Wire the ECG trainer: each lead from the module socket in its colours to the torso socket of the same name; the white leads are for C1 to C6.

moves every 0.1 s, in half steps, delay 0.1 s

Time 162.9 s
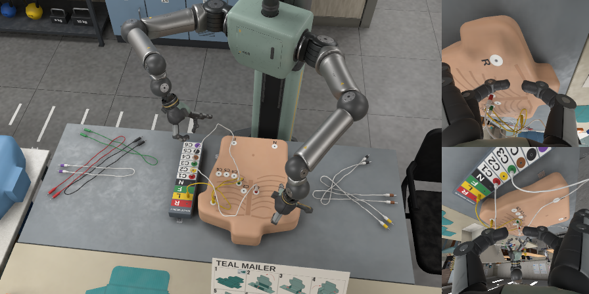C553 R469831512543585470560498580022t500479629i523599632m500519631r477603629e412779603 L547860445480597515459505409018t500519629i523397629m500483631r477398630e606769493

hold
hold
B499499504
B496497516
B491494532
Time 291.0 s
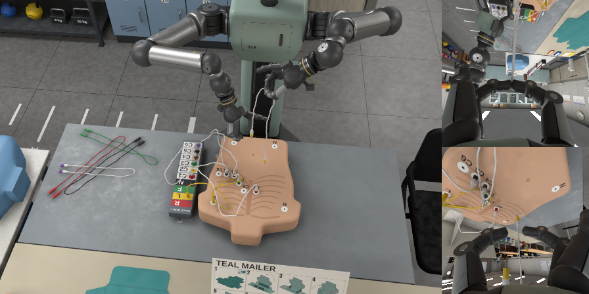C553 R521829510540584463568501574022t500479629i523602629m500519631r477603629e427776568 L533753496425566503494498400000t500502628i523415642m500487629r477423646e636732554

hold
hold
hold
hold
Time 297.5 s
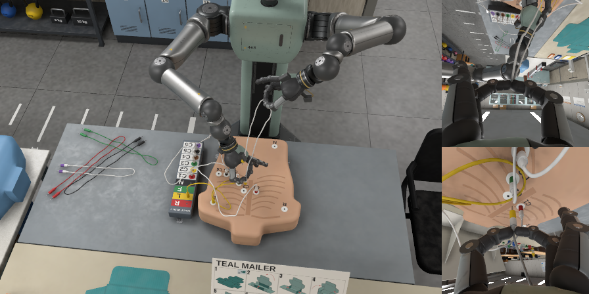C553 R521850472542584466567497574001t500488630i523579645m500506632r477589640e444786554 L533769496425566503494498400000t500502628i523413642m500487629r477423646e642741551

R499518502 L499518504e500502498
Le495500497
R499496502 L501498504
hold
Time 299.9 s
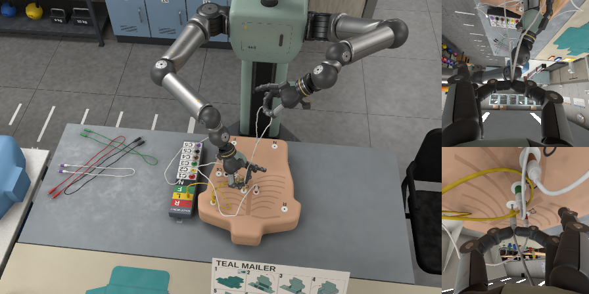C553 R521856472542584466567497574001t500488630i523579645m500506632r477589640e444788554 L533775496425566503494498400000t500502628i523413642m500487629r477423646e643743551

R500506502 L500508502
R499506502 L501506504
R499506502
hold
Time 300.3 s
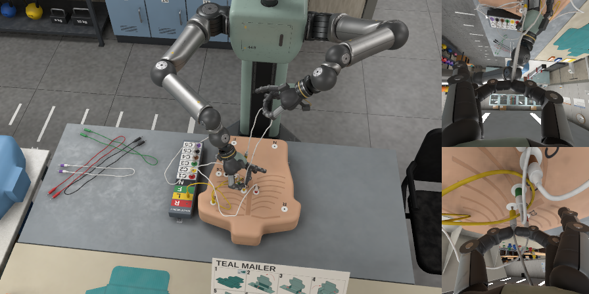C553 R521857472542584466567497574001t500488630i523579645m500506632r477589640e444789554 L533777496425566503494498400000t500502628i523413642m500487629r477423646e644744550

hold
hold
hold
hold
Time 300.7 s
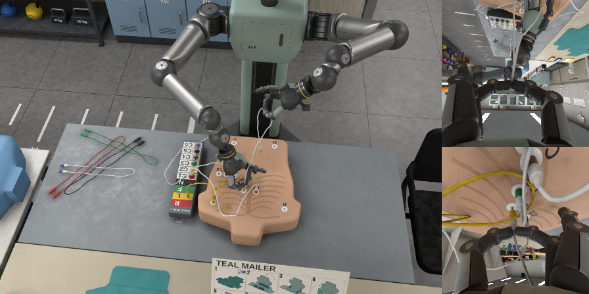C553 R521857472542584466567497574001t500488630i523579645m500506632r477589640e444789554 L533777496425566503494498400000t500502628i523413642m500487629r477423646e644744550

hold
hold
hold
hold
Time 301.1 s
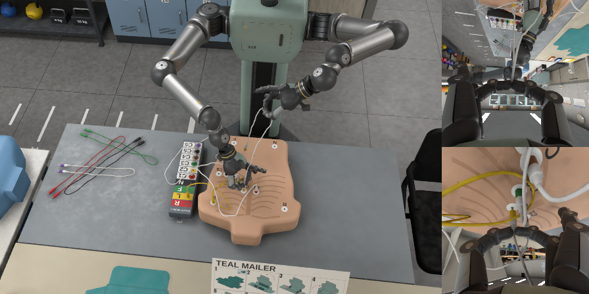C553 R521857472542584466567497574001t500488630i523579645m500506632r477589640e444789554 L533777496425566503494498400000t500502628i523413642m500487629r477423646e644744550

hold
hold
hold
hold
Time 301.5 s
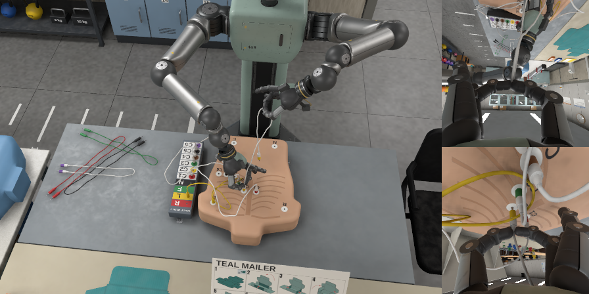C553 R521857472542584466567497574001t500488630i523579645m500506632r477589640e444789554 L533777496425566503494498400000t500502628i523413642m500487629r477423646e644744550

hold
hold
R499504502t500520485i500501500m500470473
R499508504t500524480m500466465
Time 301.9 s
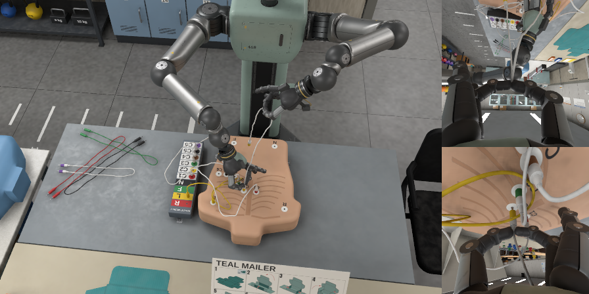C553 R521857472542584466567497574001t500488630i523579645m500506632r477589640e444789554 L533777496425566503494498400000t500502628i523413642m500487629r477423646e644744550

R499512504i500499500m500465464
R499512502
R499514502
R499518504m500464463
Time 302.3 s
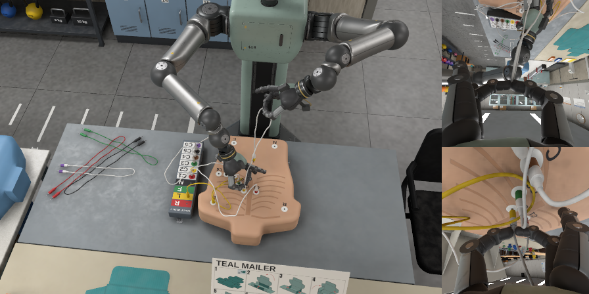C553 R521858472542584466567497574001t500488629i523578645m500507632r477589640e444790554 L533777496425566503494498400000t500502628i523413642m500487629r477423646e644744550

R499522504
R499524502
R499522502
R499526504
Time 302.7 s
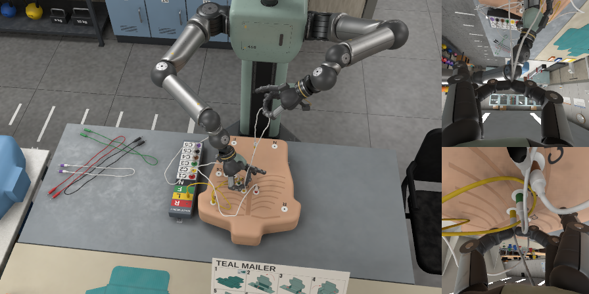C553 R521859472542584465567497574001t500488629i523578645m500507631r477589640e444791554 L533777496425566503494498400000t500502628i523413642m500487629r477423646e643744550

R501530504
R499534504 L500500498
R499538504
R499542504e507512496
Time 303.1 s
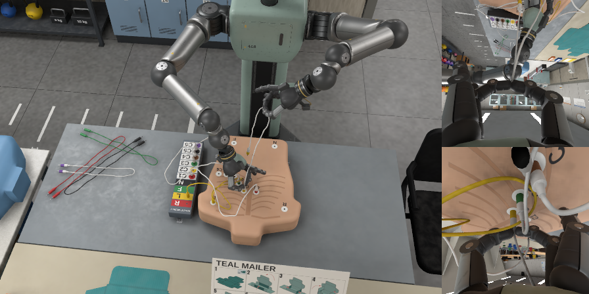C553 R521859472542583465567498574001t500488629i523578645m500507631r477589640e444791555 L533777496425566503494498400000t500502628i523413642m500487629r477423646e643744550

R499546504
R499550504
R500502498500500500500t500524481m500464465
hold
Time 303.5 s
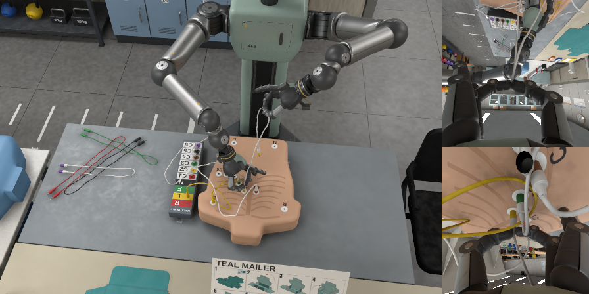C553 R521859472542583464567498574001t500488628i523578645m500507630r477589640e444790555 L533777497425566503494498400000t500502628i523413642m500487629r477423646e643744550

hold
hold
hold
hold
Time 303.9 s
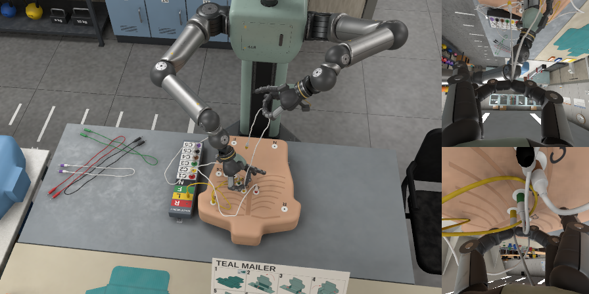C553 R521859472542583464567498574001t500488629i523578645m500507631r477589640e443790555 L533777496425566503494498400000t500502628i523413642m500487629r477423646e643744550

R500498502
hold
R500500500 L500500502
hold
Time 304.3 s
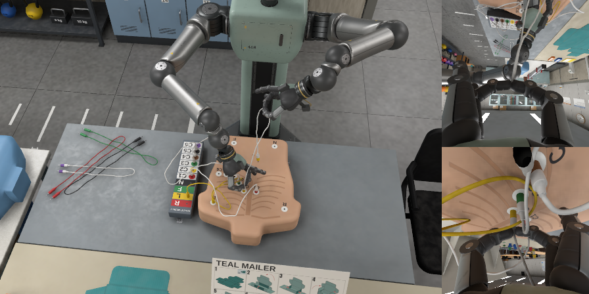C553 R521859472542583465567498574001t500488630i523578645m500507632r477589640e443790555 L533777496425566503494498400000t500502628i523413642m500487629r477423646e643744550

R500498502
hold
R500498502
hold
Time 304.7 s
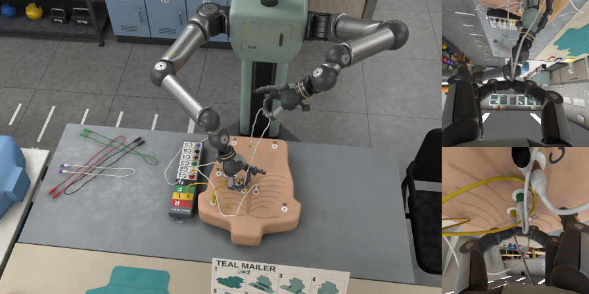C553 R521859472542583465567498574001t500488630i523578645m500506632r477589640e443790555 L533777496425566503494498400000t500502628i523413642m500487629r477423646e644744550

Rt500525479m500464463
Rt500522482i500503499m500467468r500501499
Rt500512491i500511495m500482485r500504497
Rt500500497i500518490m500502496r500511491
